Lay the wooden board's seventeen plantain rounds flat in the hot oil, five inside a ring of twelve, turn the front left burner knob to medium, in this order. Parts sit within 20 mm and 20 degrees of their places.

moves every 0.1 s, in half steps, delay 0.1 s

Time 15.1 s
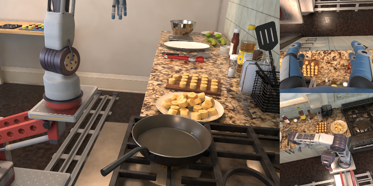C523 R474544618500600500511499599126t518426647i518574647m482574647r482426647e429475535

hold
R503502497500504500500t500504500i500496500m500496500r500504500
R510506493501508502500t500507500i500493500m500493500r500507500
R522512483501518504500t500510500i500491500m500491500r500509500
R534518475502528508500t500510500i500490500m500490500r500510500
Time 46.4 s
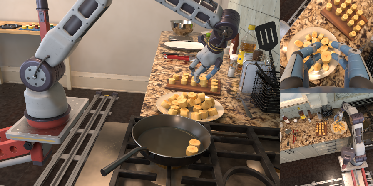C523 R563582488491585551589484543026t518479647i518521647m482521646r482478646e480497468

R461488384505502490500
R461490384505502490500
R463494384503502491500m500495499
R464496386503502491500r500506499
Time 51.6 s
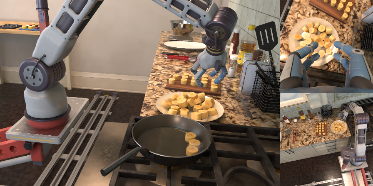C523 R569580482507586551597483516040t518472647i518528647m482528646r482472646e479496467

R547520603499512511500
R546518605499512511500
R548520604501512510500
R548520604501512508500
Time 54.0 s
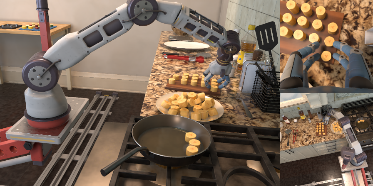C523 R593608538502587550600500498031t518477647i518524647m482524646r482476646e504524493

Rt500507498i500490497m500491498r500509498
R500498500t500501500i500499500m500498500r500502500
R500482500t500502500i500496500m500496499r500504499
R500464500t500497501i500504501m500499500r500501500
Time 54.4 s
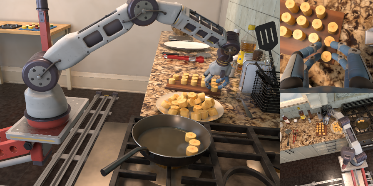C523 R593608539501587550600500498021t518481646i518518646m482522646r482478646e504523492

R500452500m500499500
R500456500
R500472500501500502500r500502500
Rm500498500
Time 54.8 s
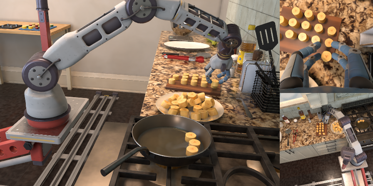C523 R593600538502587550600499498026t518479646i518521646m482522647r482478647e502521492

Rr500503500
hold
Rm500497499
R498492494
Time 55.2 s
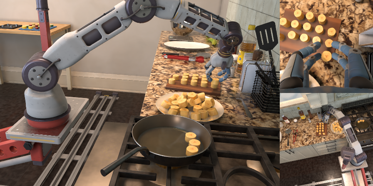C523 R593599538501587550600500498026t518479647i518521646m482522647r482478647e503521492

R493482483
R482466462499498498500m500497499r500503499
R467452437501492496500
R456448415500486494500m500496499r500504499
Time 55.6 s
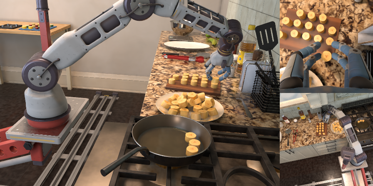C523 R592595535501587550600500498026t518479647i518521646m482522647r482478647e501518490

R450454402499480492500
R447466397499476492500
R446474395501474491500
R445482393503472491500r500504499
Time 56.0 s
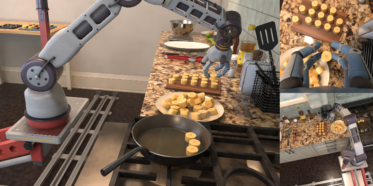C523 R581586514500586550599493513026t518479647i518521646m482522647r482478647e490504478

R445482393503472489500
R445484393503472489500m500495499
R445484393503472491500
R445486393503472491500
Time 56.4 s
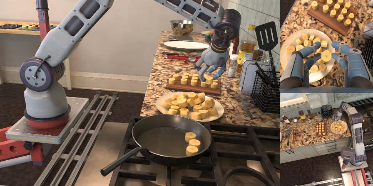C523 R570582492497585552594484531026t518479647i518521646m482522647r482478647e482498469

R445486393503472491500r500505498
R445490392503472491500
R447494391504474492500
R447494391506474492500
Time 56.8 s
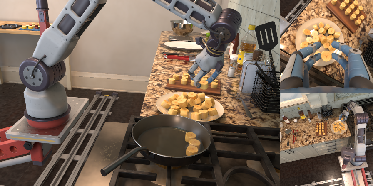C523 R559580470493584554585477548026t518479647i518521646m482522647r482479646e477496459

R447496393506474492500
R447500391506472492500m500495498
R447502393506472492500r500505499
R449504390508474491500
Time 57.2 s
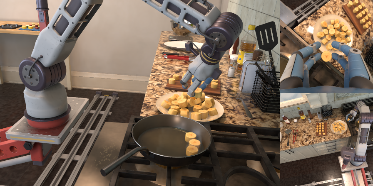C523 R548579448488582555573469561026t518479647i518521646m482522647r482479646e475497449

R449504390508474493500
R451512398506476494500m500495499
R457524411505480496500
R468532432503488497500m500494499
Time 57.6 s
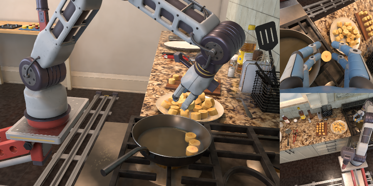C523 R539580429483580557561463570026t518479647i518521646m482521646r482478647e474500441

R480532458502494499500
R490522482r500506499
hold
hold
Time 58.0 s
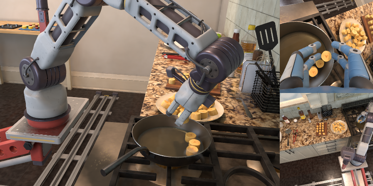C523 R534586419481579558556461573026t518479647i518521646m482521647r482478647e475504434

hold
R500514500m500494498
R500530500
R499546498
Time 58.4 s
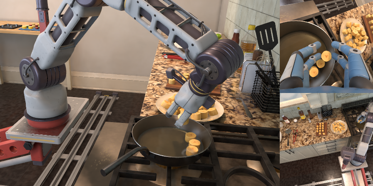C523 R534587419481580557556461573026t518479647i518521646m482521647r482478647e475504434

R497548499r500507498
R497542499
R500528500t500498500i500502500m500496498r500505498
Rt500495500i500505500m500500498r500501498
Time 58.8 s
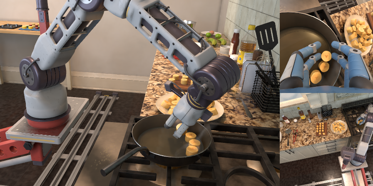C523 R534596418481579558557461573026t518479647i518521646m482521647r482478647e477507433

Rt500494500i500506500m500502498r500498498
R500500500m500503499r500497499
Rm500503500r500497499
Rm500503501r500496501
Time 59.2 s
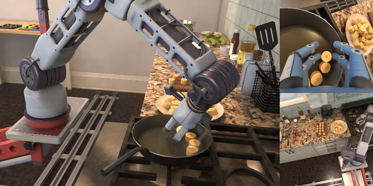C523 R534598418481580558557461573038t518473647i518527646m482524645r482477645e477507432

Rm500503501
Rm500502501
hold
hold
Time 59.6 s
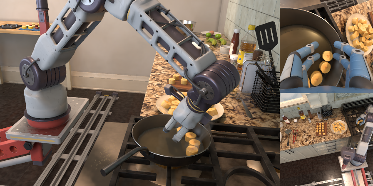C523 R534598418481580558557461573039t518473647i518528646m482527646r482473646e477507432

hold
R500484500
R500462500
R501430504
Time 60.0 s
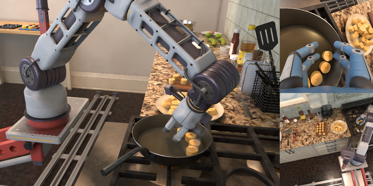C523 R534596418481580558557461573039t518473647i518528646m482527646r482473646e476506433

R502410514
R503414543496500501500
R506436573495502504500r500499500
R509466600494502506500
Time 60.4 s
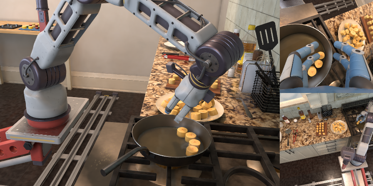C523 R534580424481581556557463573039t518473647i518528646m482527646r482473646e472499441

R508488613494504506500
R508500619494504506500
R508502619494504506500t500499500i500501500m500501500
R510504618494504506500
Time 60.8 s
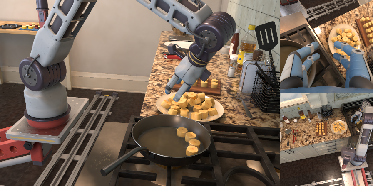C523 R536577447479582553560469573039t518473647i518528646m482527646r482473646e469492453

R510504618494504506500
R510506618492504507500
R510508618492504507500
R508508619494504506500
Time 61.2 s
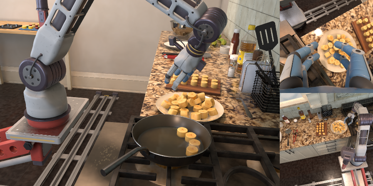C523 R538578471476584548563476573041t518472647i518528646m482528646r482473646e469489465

R510512617494504506500
R510514617492504507500
R510516618492504507500
R510516618494506506500
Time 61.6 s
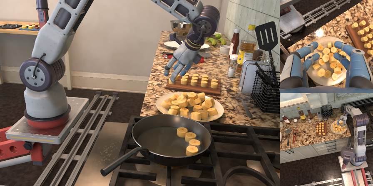C523 R539581494473586544566483573041t518472647i518528646m482528646r482472646e471489475

R510518617494506508500
R510518617494504508500
R510520617494504506500
R511520616494504506500
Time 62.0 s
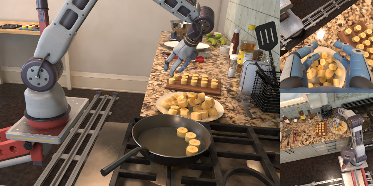C523 R541584515470586541569490572041t518472647i518528646m482528646r482472646e474491483

R510522617494506506500
R509528615494504506500
R508534611495504506500
R510542598497502505500
